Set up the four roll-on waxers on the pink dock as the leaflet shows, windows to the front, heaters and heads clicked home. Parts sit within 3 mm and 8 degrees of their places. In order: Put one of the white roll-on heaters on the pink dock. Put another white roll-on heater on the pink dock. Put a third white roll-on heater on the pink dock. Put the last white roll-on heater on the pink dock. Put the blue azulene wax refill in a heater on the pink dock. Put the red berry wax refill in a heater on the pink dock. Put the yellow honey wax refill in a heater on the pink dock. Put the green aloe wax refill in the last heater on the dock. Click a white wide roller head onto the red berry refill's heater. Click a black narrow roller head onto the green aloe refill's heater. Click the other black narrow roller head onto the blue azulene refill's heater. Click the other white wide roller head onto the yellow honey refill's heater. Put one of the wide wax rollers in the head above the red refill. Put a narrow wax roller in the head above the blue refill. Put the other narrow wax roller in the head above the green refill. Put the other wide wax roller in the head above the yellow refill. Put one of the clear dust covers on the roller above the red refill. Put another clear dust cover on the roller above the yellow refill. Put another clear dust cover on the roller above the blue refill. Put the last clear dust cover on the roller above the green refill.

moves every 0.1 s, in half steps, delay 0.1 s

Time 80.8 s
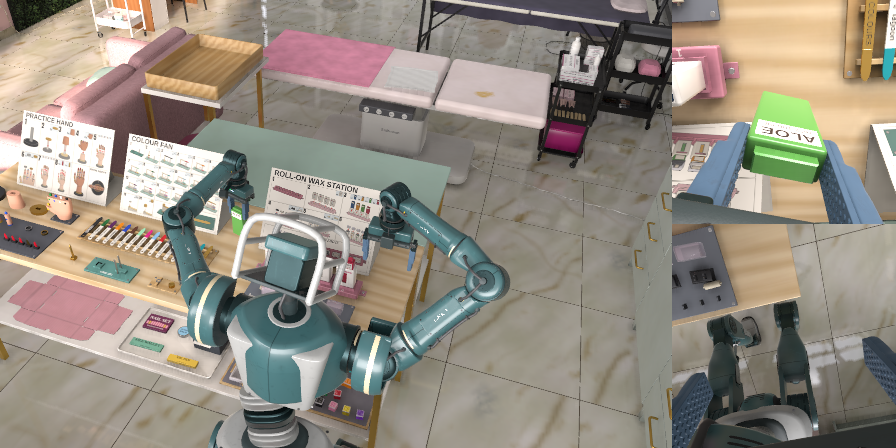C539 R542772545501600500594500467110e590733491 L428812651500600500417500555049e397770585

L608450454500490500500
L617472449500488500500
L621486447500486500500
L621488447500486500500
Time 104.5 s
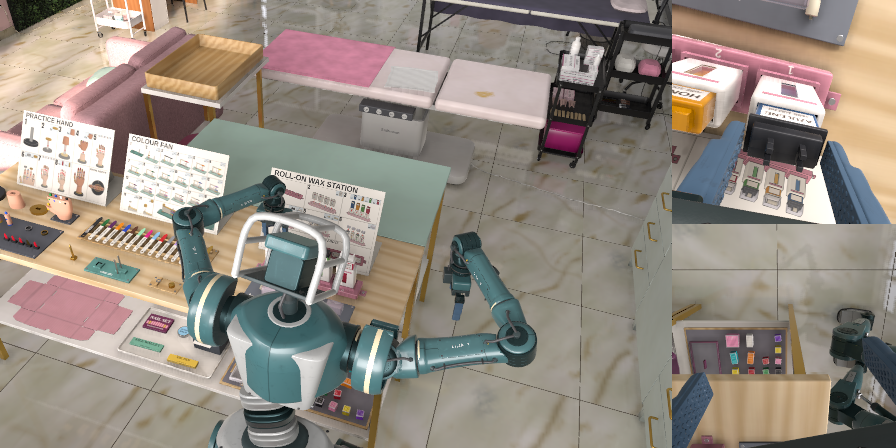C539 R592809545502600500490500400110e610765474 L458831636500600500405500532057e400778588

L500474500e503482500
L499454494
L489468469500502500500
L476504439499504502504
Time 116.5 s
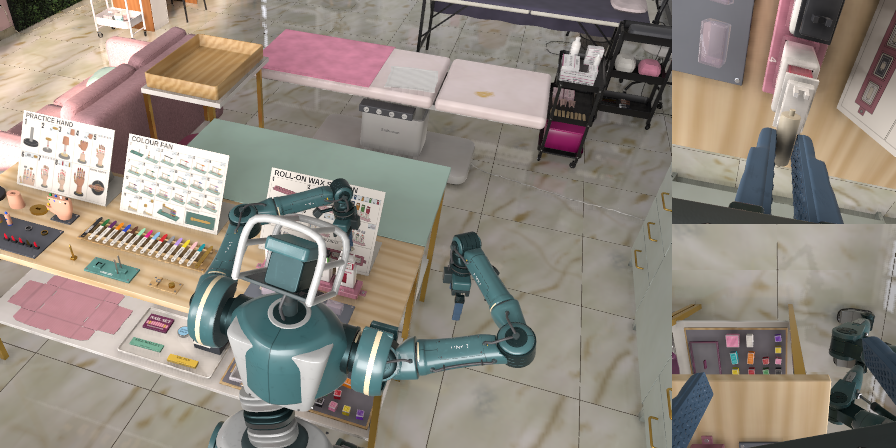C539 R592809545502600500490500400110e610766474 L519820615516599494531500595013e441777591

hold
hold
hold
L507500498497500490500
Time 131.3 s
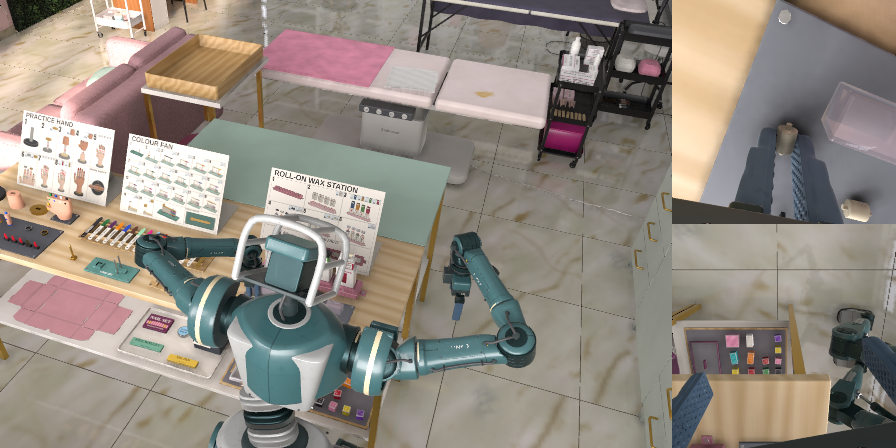C539 R592809545502600500490500400110e610766474 L441864601500600500599500487013e375791573

L500462500
L501432506501494498500
L506406512500486497500
L513396525498472496500e506466505
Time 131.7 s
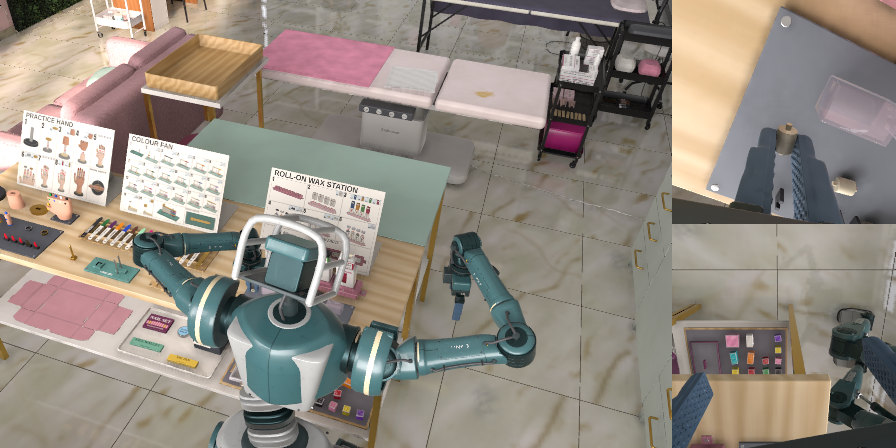C539 R592809545502600500490500400110e610766474 L442848602501600500600499494013e373788572

L523398543495454494500e521462516
L527412556492438491500
L529432560490430490500
L531444562490428490500
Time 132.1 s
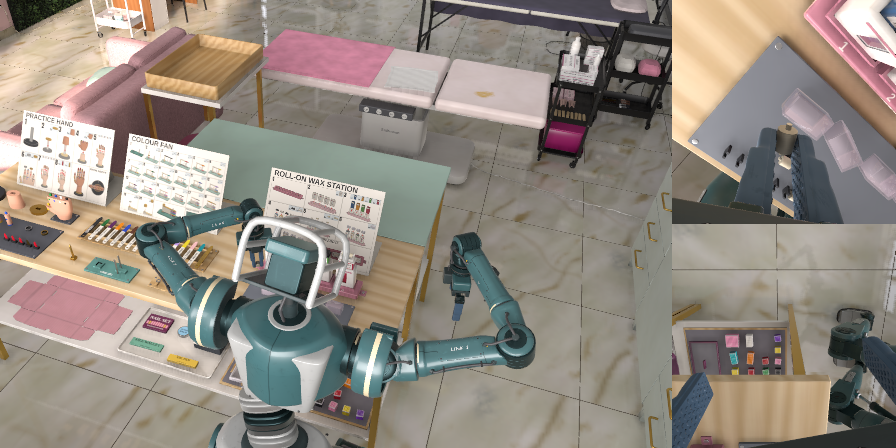C539 R592809545502600500490500400110e610767474 L447832612508600497595493532013e379781576

L534448564490428490500
L534446564487428490500
L531446564484428491500
L531456562483430492500
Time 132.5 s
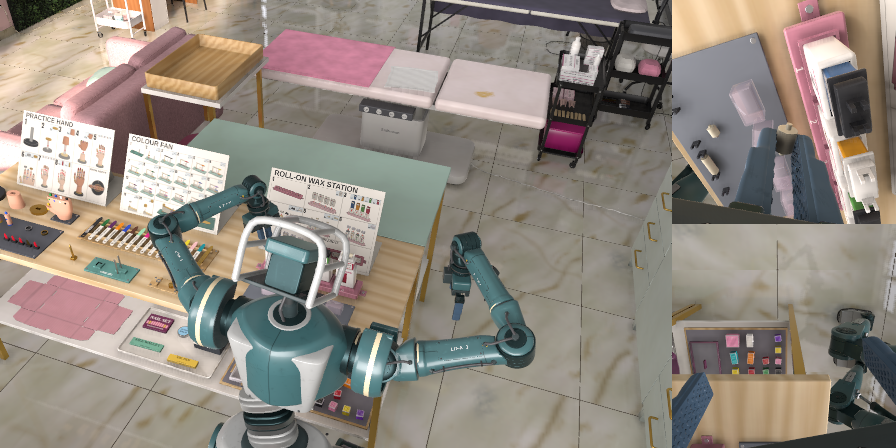C539 R592809545502600500490500400110e610767474 L454819628519598493559494580013e388778582

L529468560484434495500
L524494548486448495500
L513524525492472497500
L502536507498490499500
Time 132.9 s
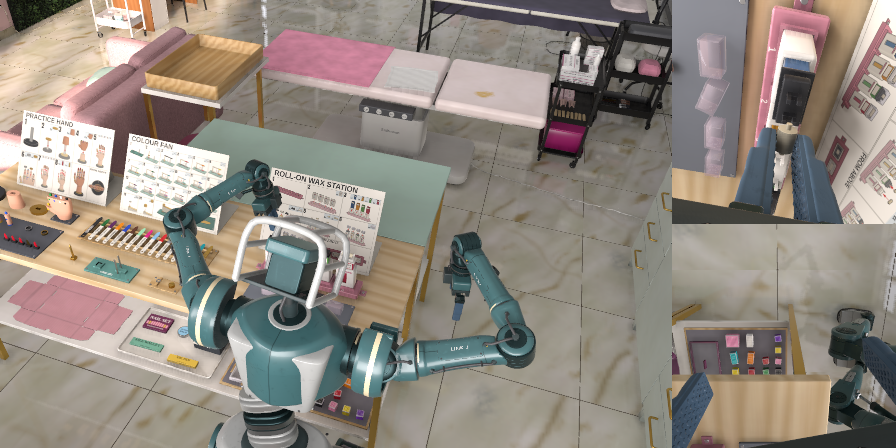C539 R592809545502600500490500400110e610767474 L458820636524597491532501595013e396777586

hold
L500504500
L500500500
hold
hold
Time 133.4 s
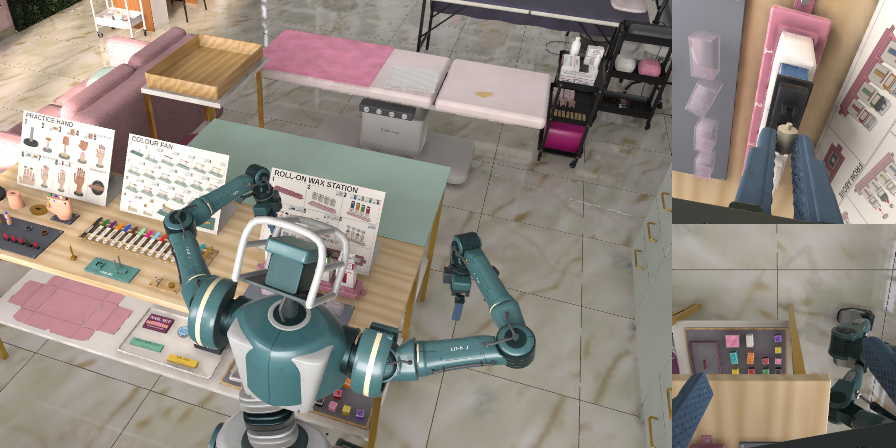C539 R592809545502600500490500400110e610767474 L458822636525597492532500595013e395779586

L501508498
L501514498
L500514500
L500508500
L501506498
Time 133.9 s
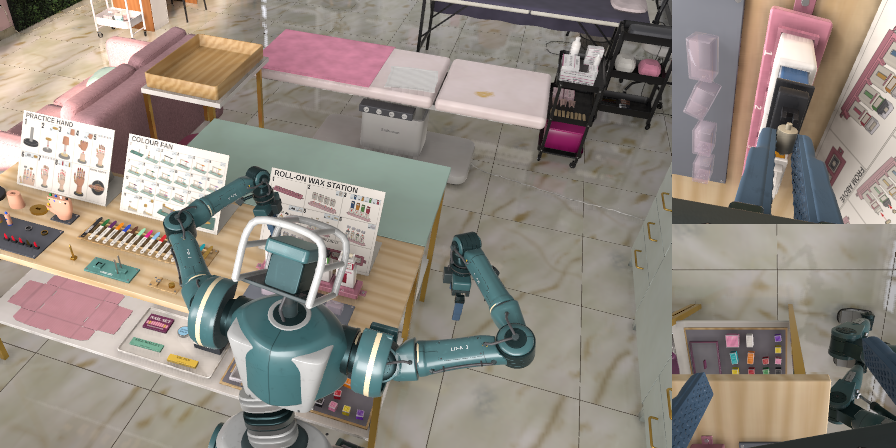C539 R592809545502600500490500400110e610767474 L458824636525597492532500595013e395780586

L501506498
L499506502
L496502502
L496500502502500501500
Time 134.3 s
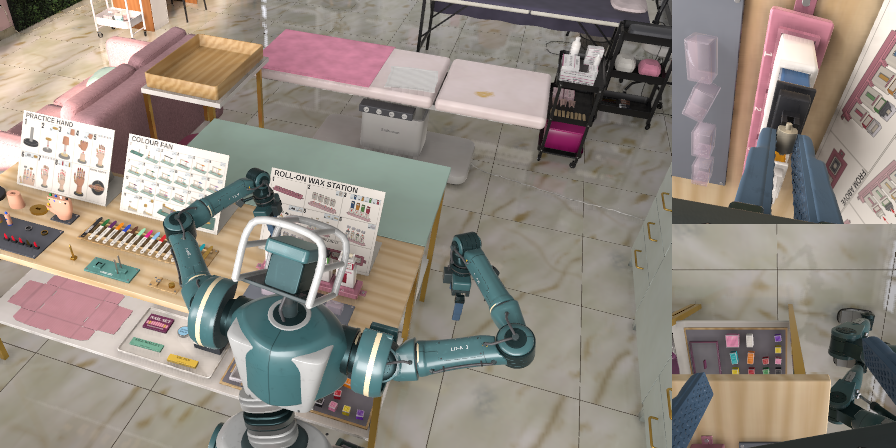C539 R592809545502600500490500400110e610767474 L458825636525597492532500595013e395780585

L497500500502500504500
L499502502504500508500
L500504500503500510500
L500504500
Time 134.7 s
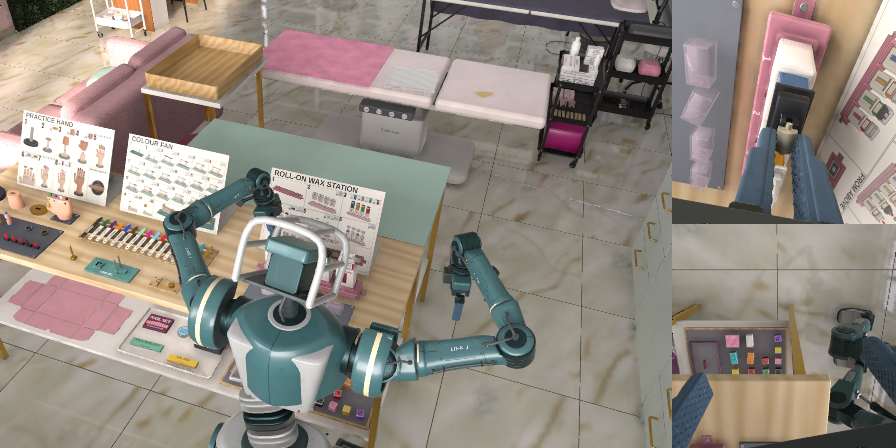C539 R592809544502600500490500400110e610767474 L458825636521598493532500595013e395779586

L503506500502500504500
L503508500504500511500
L501510498507500520500
L500512500508500526500
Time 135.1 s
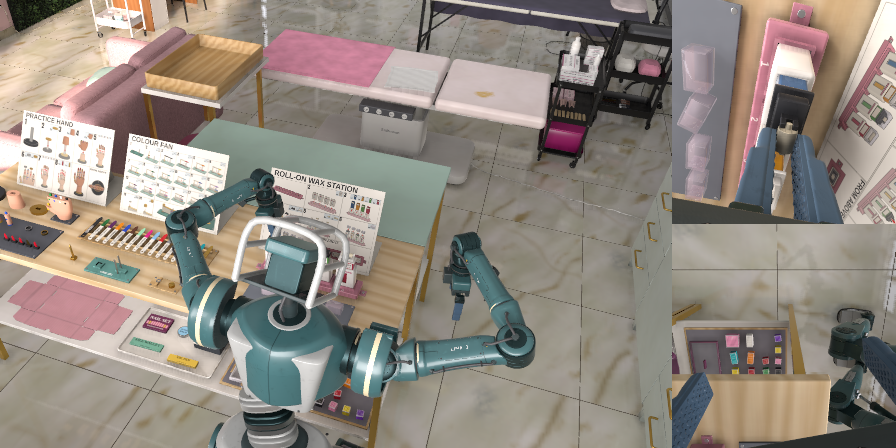C539 R592809545502600500490500400110e610767474 L458827636512599496532500595013e398778587

L500510500509500524500
L500508500506500515500
hold
hold
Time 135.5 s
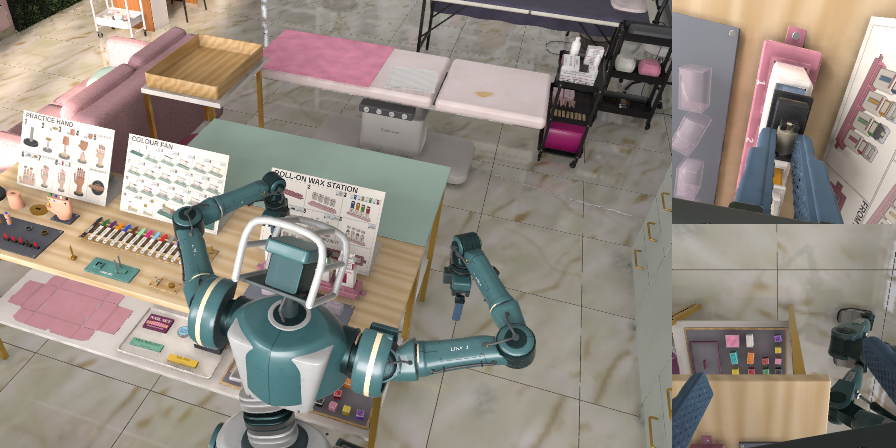C539 R592809544502600500490500400110e610767474 L459827635501600500532499595013e401777588

L500500500
hold
hold
hold
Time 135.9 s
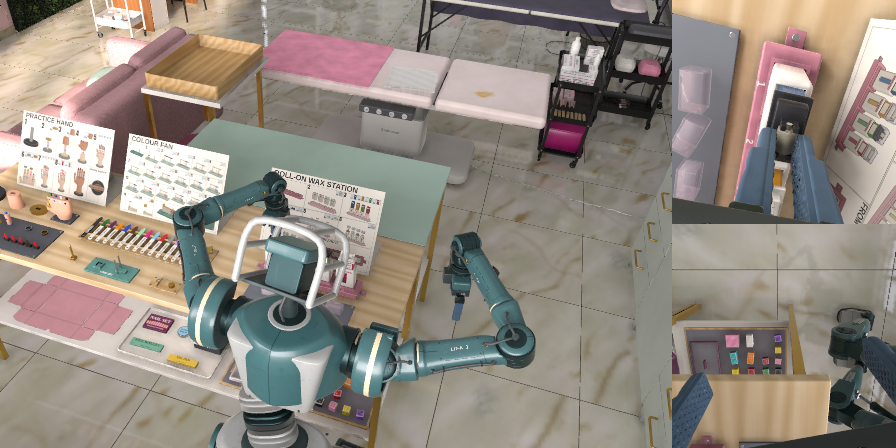C539 R592809545502600500490500400110e610767474 L458827635500600500532500595013e401777588

L500502500500500500510
hold
hold
hold
L500498500
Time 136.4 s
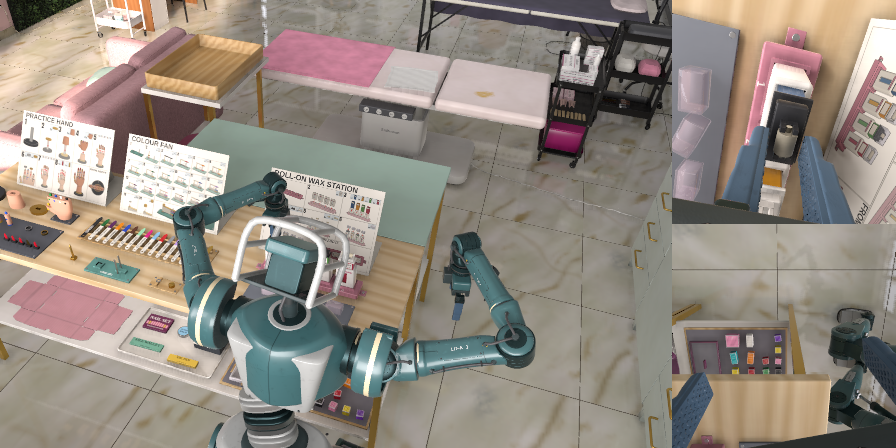C539 R592809545502600500490500400110e610767474 L458828635500600500532500595023e401777588

L498480499
L499460494
L499466462500496500503
L498490423500492500504
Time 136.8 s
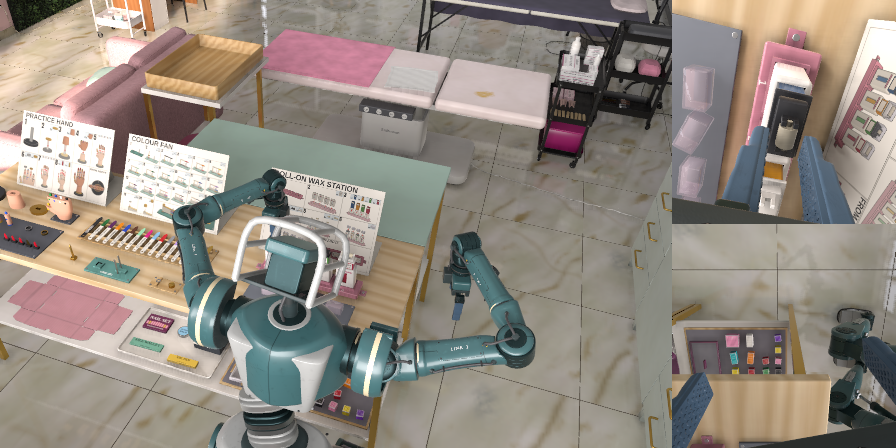C539 R592809545502600500490500400110e610767474 L458822634500600500531500595023e399775587

L497520399500488500500
L497540392500488500500
L497552389497488500500
L497556389497488500504e463514482
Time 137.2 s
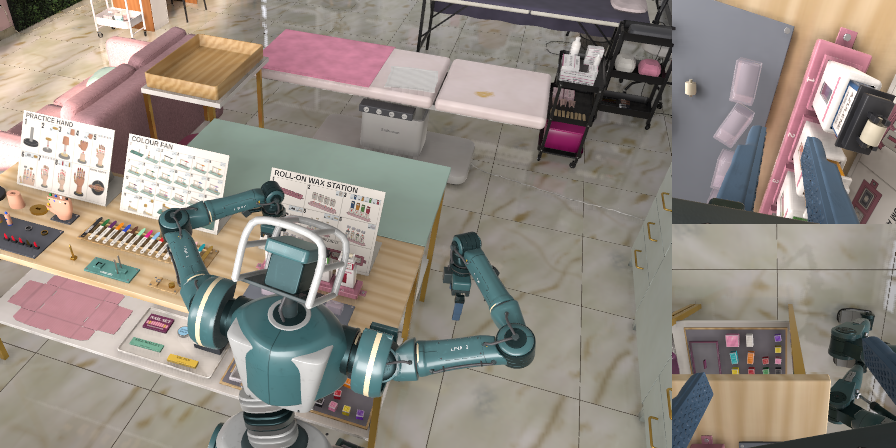C539 R592809545502600500490500400110e610767474 L458827613500600501524499597027e389777582

L496562394499488502500
L497570402500490500500
L497586422498492499500
L499598446498494499500
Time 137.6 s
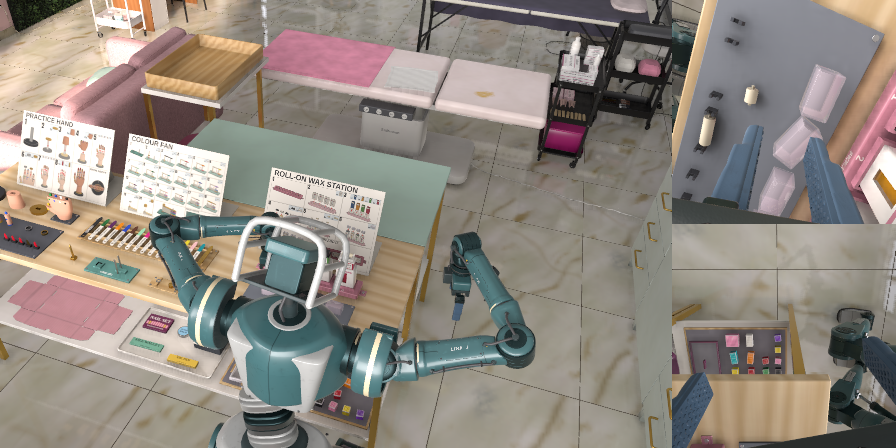C539 R592809544502600500490500400110e610767474 L458844591500600501515499599031e384782580

L499588472
L500566490
L501538498
hold
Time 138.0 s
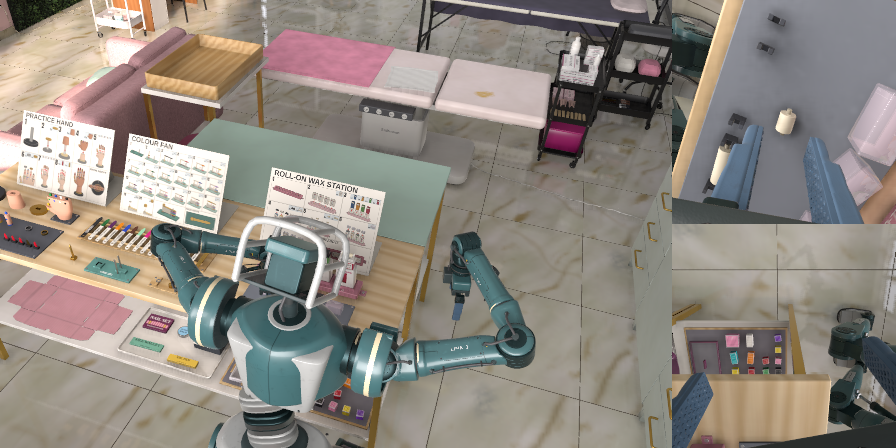C539 R592809545502600500490500400110e610767474 L458858587500600501514499599031e385789581

hold
hold
hold
L499514502500506500500e503498502
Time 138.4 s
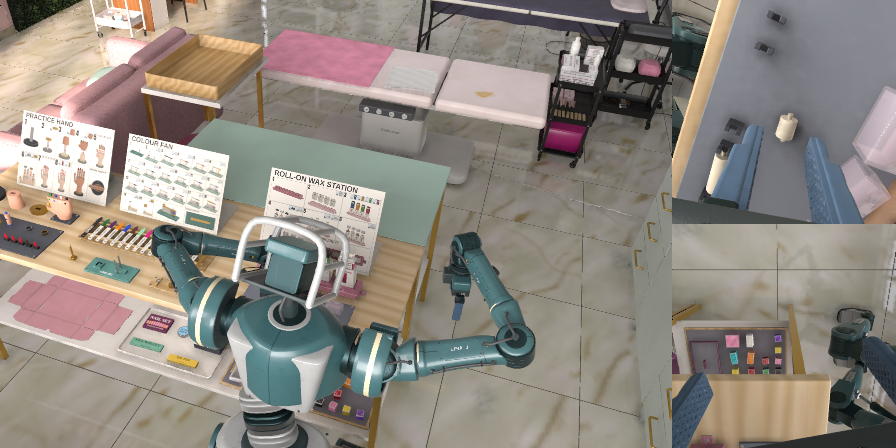C539 R592809545502600500490500400110e610767474 L458859587500600501514499599031e385789581

L500526503500512500500
L502528501
L500524500500504500480
L500516500
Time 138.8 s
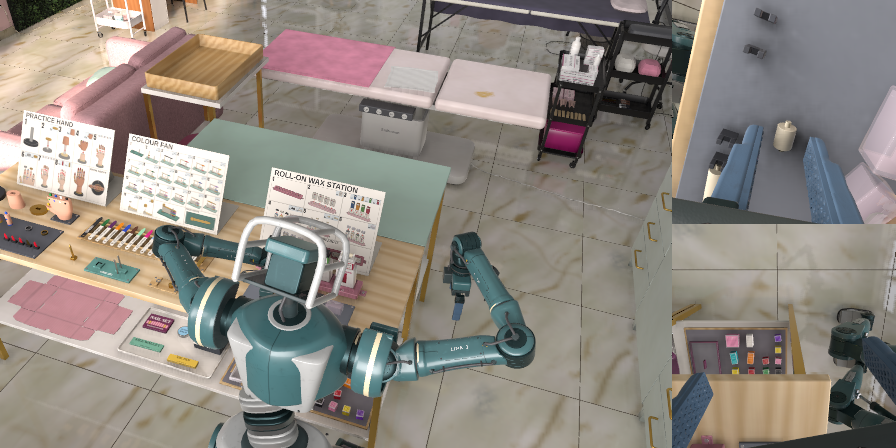C539 R592809545502600500490500400110e610767474 L458864587500600500520500598023e386790581

hold
hold
L500494500
L500470500
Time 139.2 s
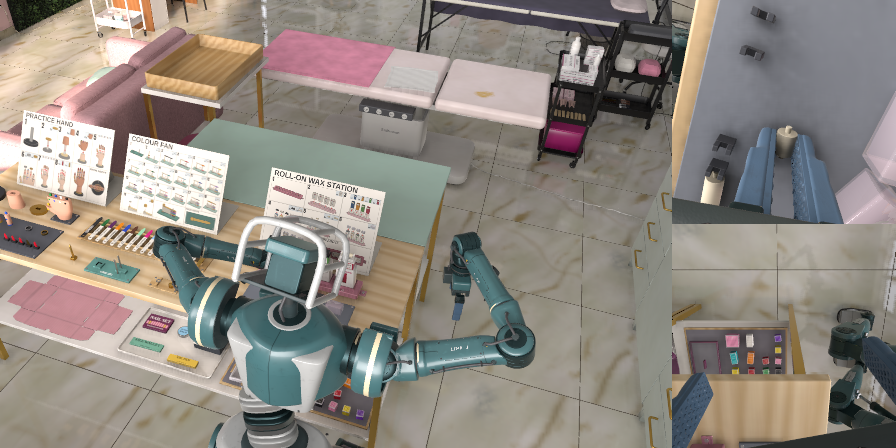C539 R592809545502600500490500400110e610767474 L458864587500600501520499598013e386790581

L502442501
L510410507498500499500
L519390517498502496500
L540390536498504493500e523454510
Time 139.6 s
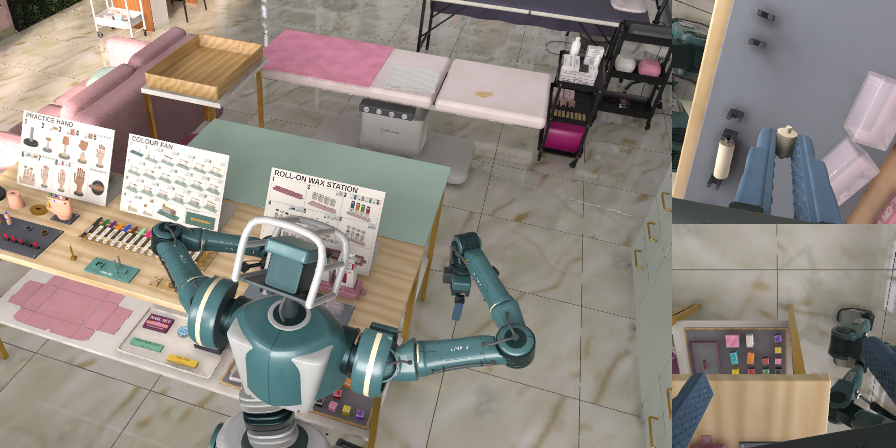C539 R592809545502600500490500400110e610767474 L460847589502600500520500598013e385784581

L561404552497506490500e543458520
L581424565494506488500e559470528
L590438574494508485500e572482530
L594446577495508484500e577488528
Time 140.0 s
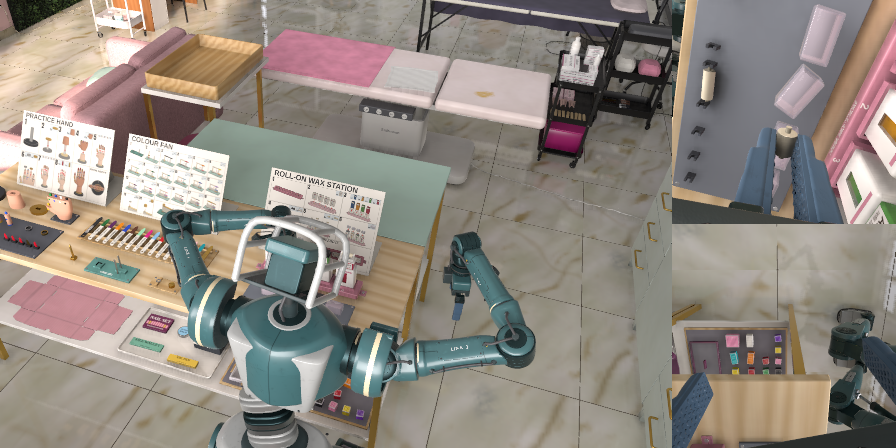C539 R592809545502600500490500400110e610767474 L478828604512599496526501597013e397777586

L593450576496508482500e582490525
L592450578498508483500
L587456574498508483500
L561490552499504489500
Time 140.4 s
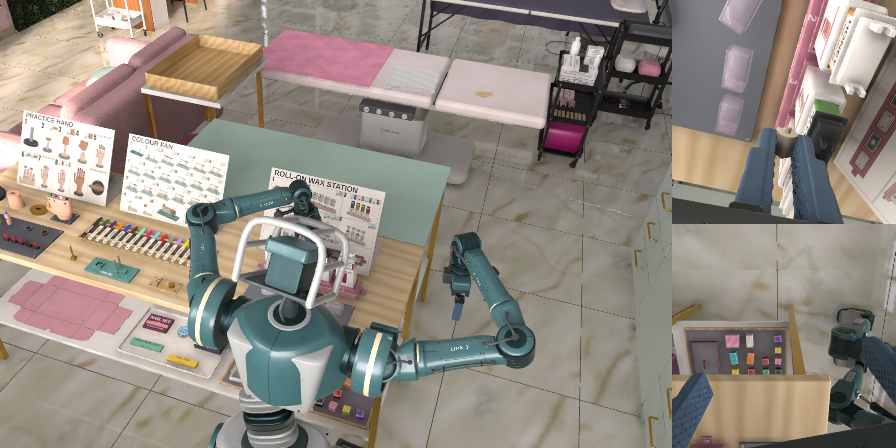C539 R592809545502600500490500400110e610767474 L496818620523597492532501595013e415775591

L535524530500502493500
L513528513
hold
hold
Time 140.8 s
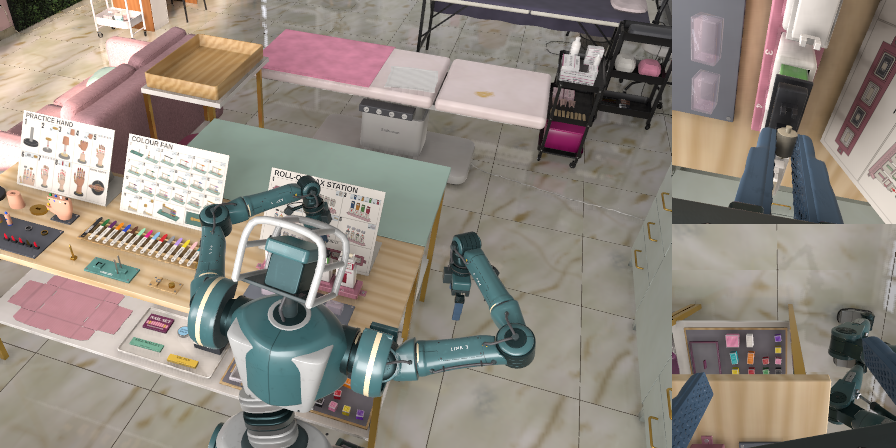C539 R592809545502600500490500400110e610767474 L499822622525597492532500595013e420777592

hold
L499506502498500496500
L498510499498500493500
L498512499
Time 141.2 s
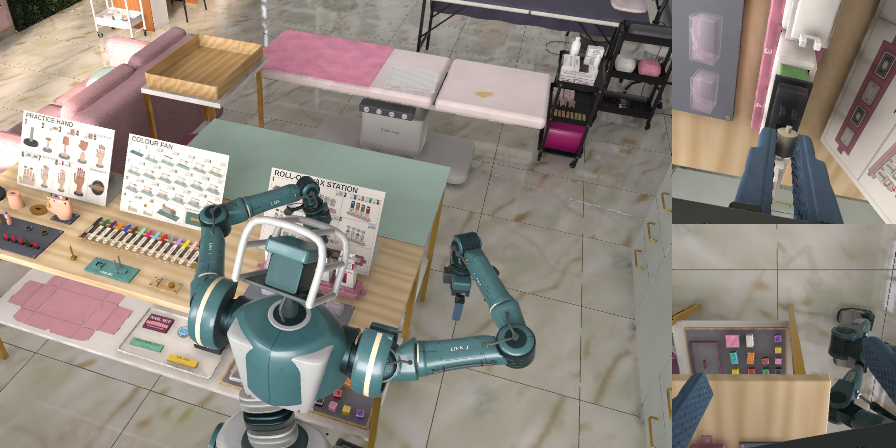C539 R592809545502600500490500400110e610767474 L498823622527596491532500595013e418779592

L500508500
L501506498
L501506498
L498504499
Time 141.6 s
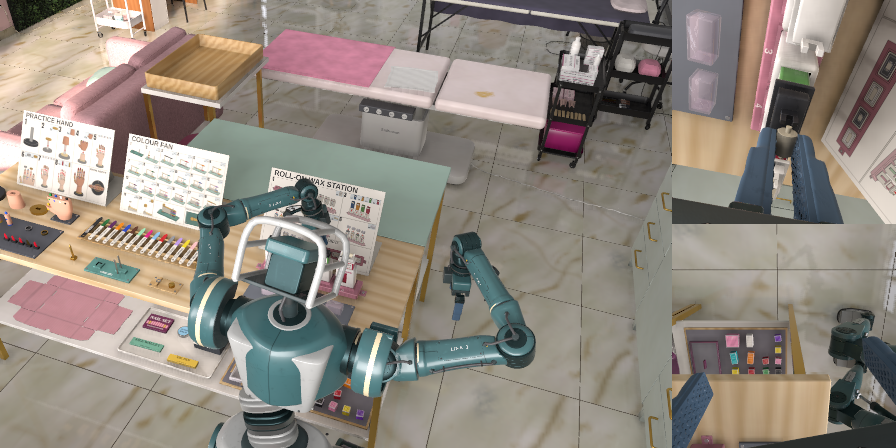C539 R592809545502600500490500400110e610767474 L499825622528596491532500595013e418779592

L496502502
hold
L497502500502500504500
L499502502504500508500
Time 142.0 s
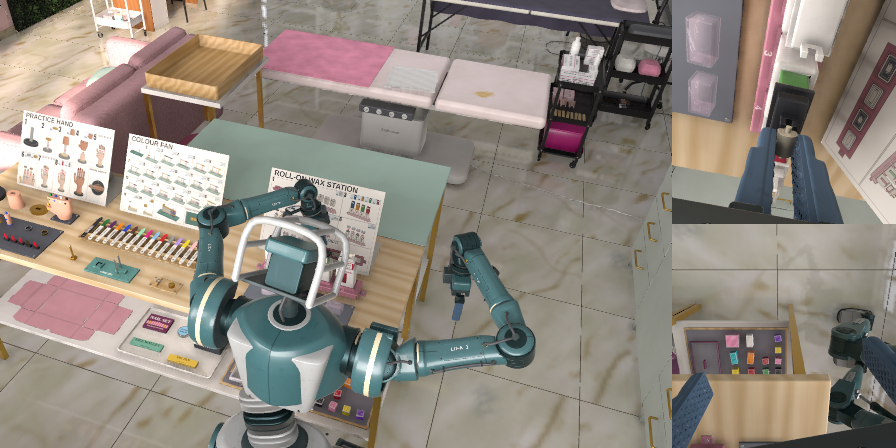C539 R592809545502600500490500400110e610767474 L498825622527596492532499595013e418779592

L499504502503500510500
L500506500
L501506498502500504500
L501508498504500511500
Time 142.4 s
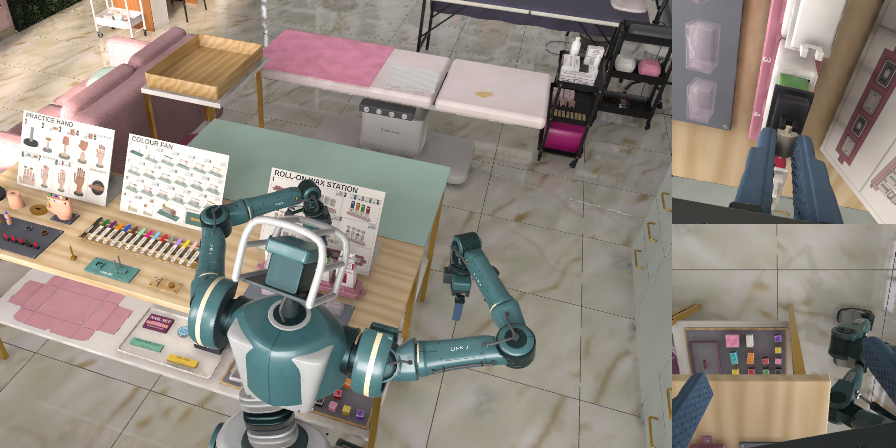C539 R592809545502600500490500400110e610767474 L498826622521597494532499595013e420779592

L502508501507500520500
L502512501511500526500
L500512500509500524500
L500508500505500516500
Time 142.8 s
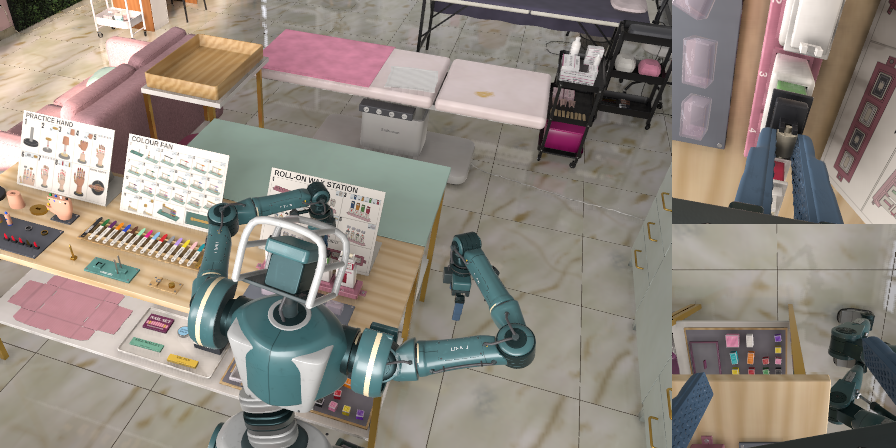C539 R592809545502600500490500400110e610767474 L498828622506600499532499595013e427776592

L499502502
hold
hold
hold
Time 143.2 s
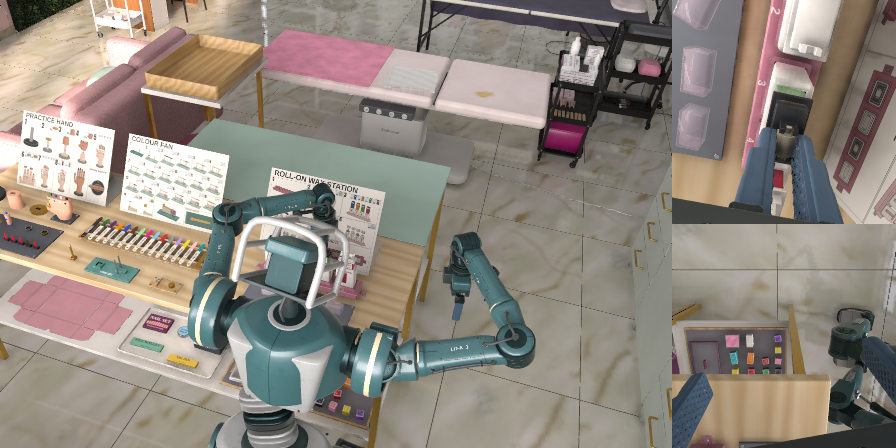C539 R592809545502600500490500400110e610767474 L498828622503600499532500595013e429776592

L500502500500500500510
hold
hold
hold
L501494498
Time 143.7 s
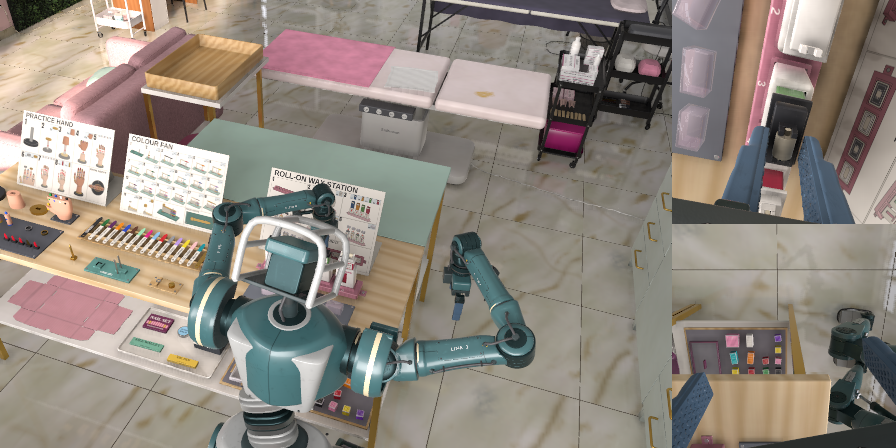C539 R592809545502600500490500400110e610767474 L498828622503600499532500595023e429776592

L498472496
L494454488
L474470458500498500500
L453504424502496501504
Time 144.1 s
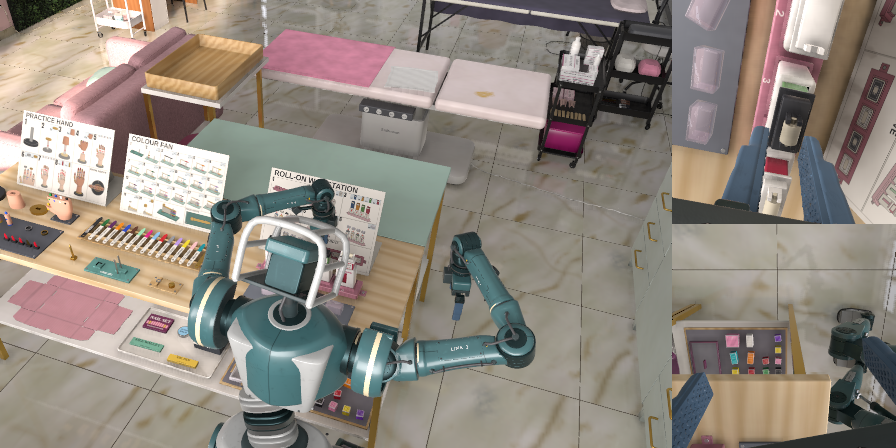C539 R592809545502600500490500400110e610767474 L496822618503600499532500595023e425773591

L441534407500494503500e419500494
L440552404499494502504
L440560404499496502500
L440560404499496502500
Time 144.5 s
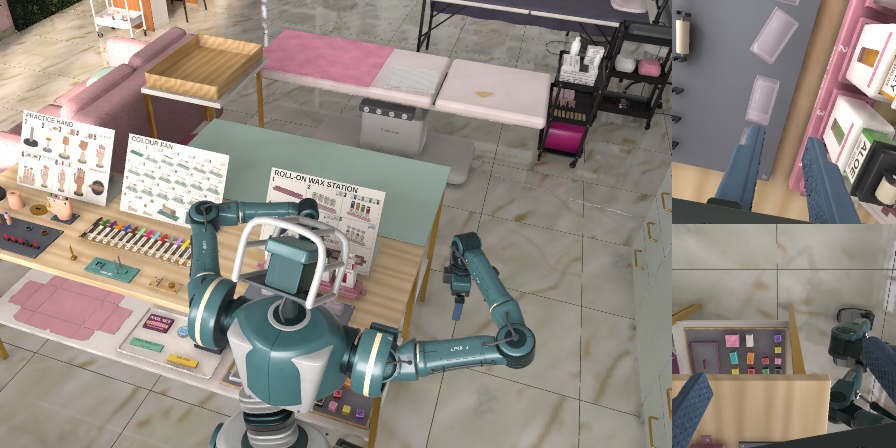C539 R592809545502600500490500400110e610767474 L484831598502600501528499596029e409774590

L440562401499496502500
L442564405499496502503
L449574415499496502500
L461584435499496502500e485532496
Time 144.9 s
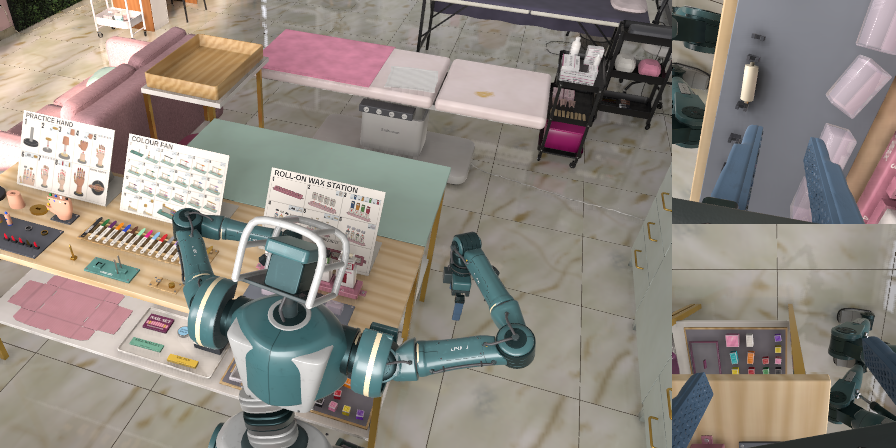C539 R592809544502600500490500400110e610767474 L473845579501600501525499597032e398780587

L476578462
L491562486499500502500
L498534496
hold
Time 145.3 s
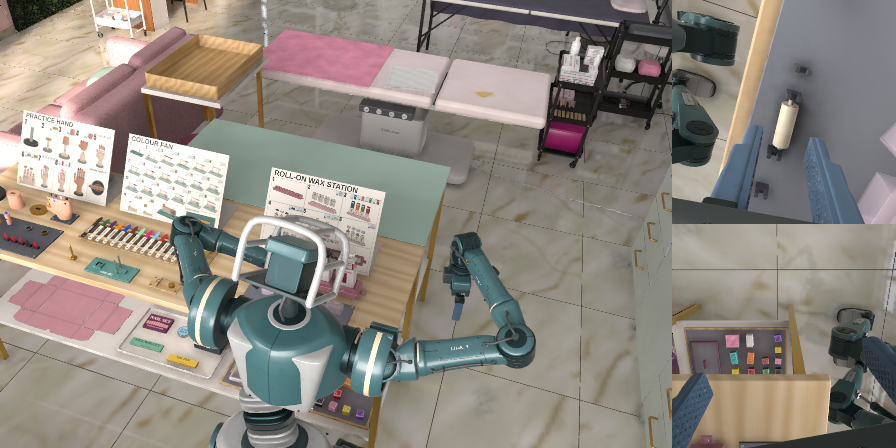C539 R592809545502600500490500400110e610767474 L470858573500600500525500597032e398786588

L500500500
hold
L502502501
L503512502
L503524502
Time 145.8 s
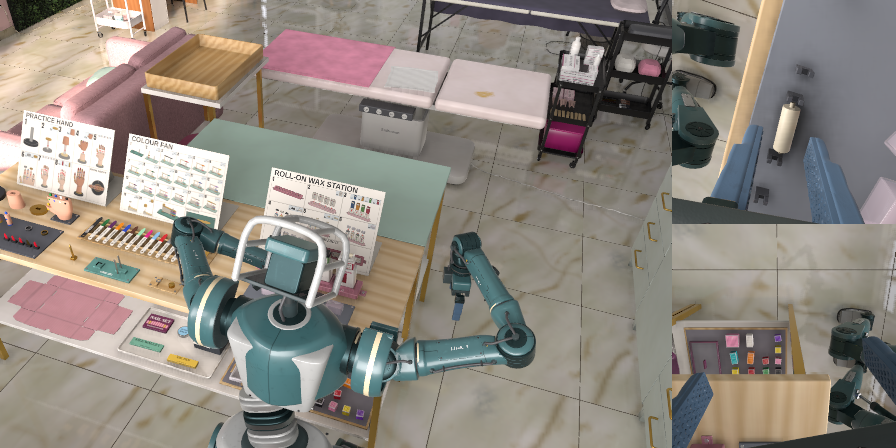C539 R592809545502600500490500400110e610767474 L470860574500600501525499597032e399787588

L502530501
L502526501500500500480
L500514500
hold
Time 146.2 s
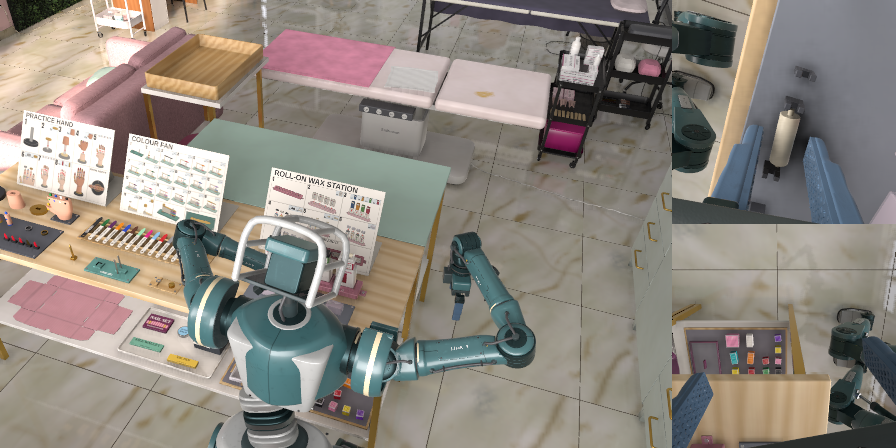C539 R592809545502600500490500400110e610767474 L470864574500600500525500597018e400789588

L500500500
hold
hold
L500496500
L500472500
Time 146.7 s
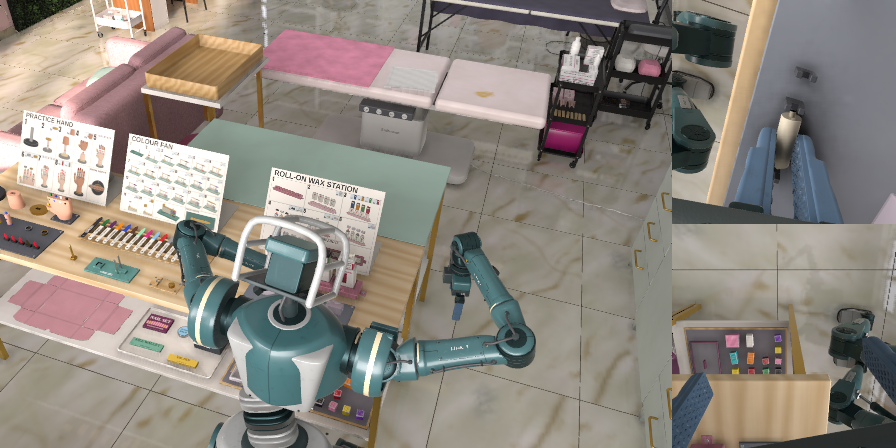C539 R592809545502600500490500400110e610767474 L470864574500600500525500597013e400789588

L501442506
L504412521498500499500
L508396542498500496500
L514402571498502493500e486454489
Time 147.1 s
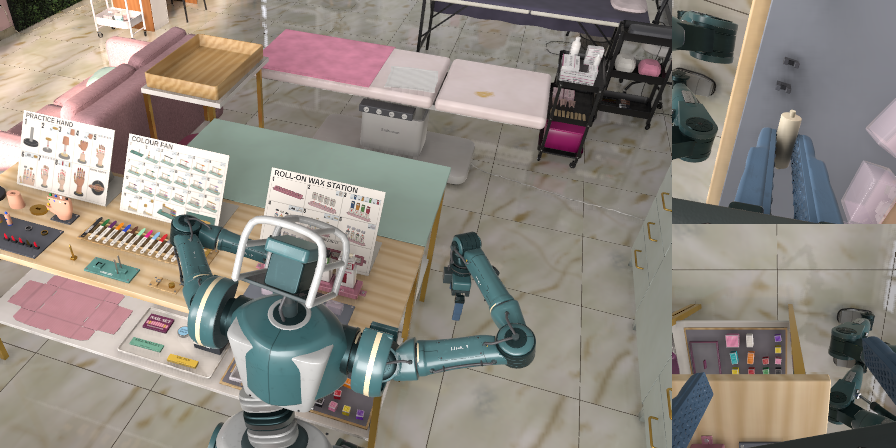C539 R592809545502600500490500400110e610767474 L471847578502600500525500597013e397782587

L517418593498504493500
L519430607496504492500
L519436613497504490500
L520440616499504489500
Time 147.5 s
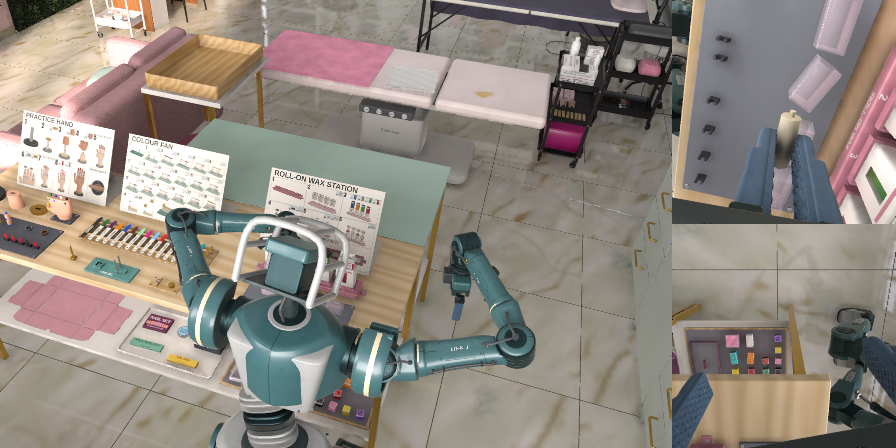C539 R592809545502600500490500400110e610767474 L475830603509600497528500596013e397777586

L521440614497504490500
L521440614497504490500
L520448606499504492500e551482512
L513484575500502493500
